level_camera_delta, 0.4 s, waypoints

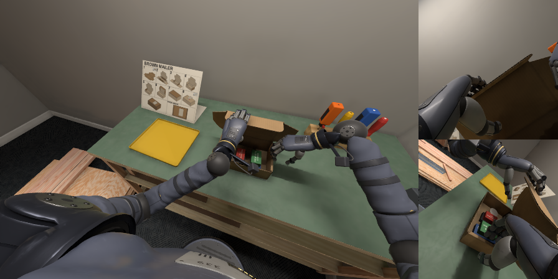R 295 480 313, -6 100 1, -92 -6 38, 36, tips 15 22 124, 21 71 125, 4 75 126, -12 72 121, -27 75 109. L 137 396 413, 36 58 73, -26 81 -52, 80, tips 15 -5 124, 21 -99 123, 4 -99 123, -12 -98 119, -27 -94 108. Base. Head 19 49. Camera 1475, 0 75 66, 100 0 0

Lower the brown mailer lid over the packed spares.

R520454512492532527499t500500500i500501501m500497499r500501500l500500500 L427499488469505475482t500500500i500518503m500517502r499509502l500502501 B500500500 E500500
